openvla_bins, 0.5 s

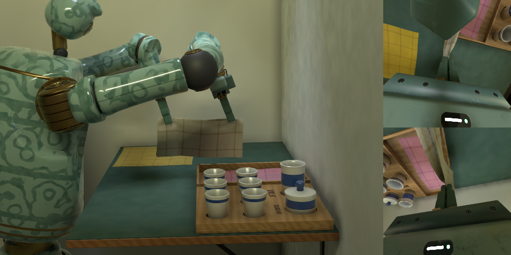R 110 -30 1538, 37 91 19, 0 -20 98, 2. L -68 -23 1540, 30 93 19, -2 21 -98, 2. Base. Camera 467, -4 -98 -21

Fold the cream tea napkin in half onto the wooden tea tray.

128 128 128 128 128 128 0 128 128 128 128 128 128 1 130 128 128
